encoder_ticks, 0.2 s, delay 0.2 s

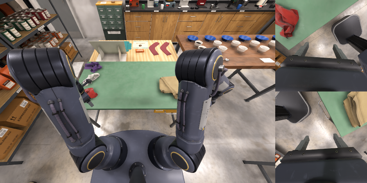R joints -36 42 -94 115 -143 -56 47, 322 -406 1021, -1 0 -100, 88 -48 -1, 85. L joints -34 31 -72 114 18 45 -82, 367 362 1002, 0 0 -100, -62 -78 0, 85. Torso joints 589. Base. Head 0 55. Camera 44 0 1592, 57 0 -82, 0 -100 0
1640,2523,973,3358,417,1416,2585,85,1661,2403,1230,3345,2254,2559,1110,85,589,0,0,2048,2048,2674

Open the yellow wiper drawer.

1643,2523,975,3356,418,1415,2585,85,1660,2404,1230,3344,2254,2559,1111,85,589,-38,70,2048,2048,2674
